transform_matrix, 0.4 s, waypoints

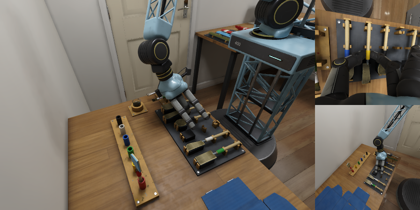R 573 103 40, -36 21 -91, 0 97 22, 6, tips 0 -15 175, 30 119 162, 0 14 177, -30 119 162. Camera 861 539 495, -28 -72 -64, -92 40 -4
matrix: -0.934 -0.002 -0.358 0.573 -0.082 0.975 0.208 0.103 0.349 0.223 -0.910 0.040; gripper: 0.006; thumb: 0.000 -0.015 0.175; index: 0.030 0.119 0.162; middle: 0.000 0.014 0.177; ring: -0.030 0.119 0.162

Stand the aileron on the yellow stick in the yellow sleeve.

matrix: -0.944 -0.013 -0.331 0.581 -0.089 0.972 0.216 0.107 0.319 0.233 -0.919 0.063; gripper: 0.000; thumb: 0.000 0.007 0.164; index: 0.030 0.107 0.171; middle: 0.000 -0.018 0.159; ring: -0.030 0.106 0.171
